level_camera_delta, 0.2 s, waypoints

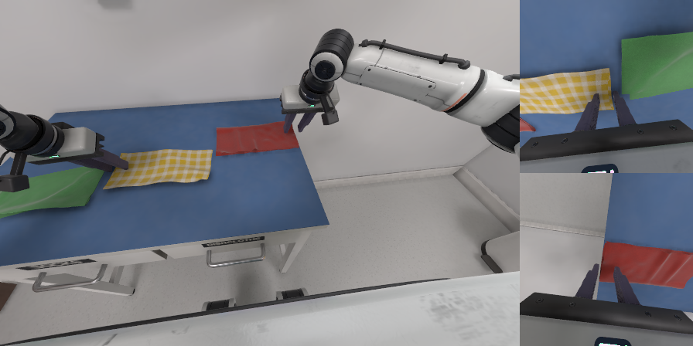R 106 351 462, -7 91 42, -99 -2 -13, 36. L -400 371 320, -3 91 42, -99 4 -15, 33. Base. Head -7 52. Camera 1148, 0 78 62, 100 0 0

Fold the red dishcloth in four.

R500500500 L500503500500500500496 B500500500 E501500
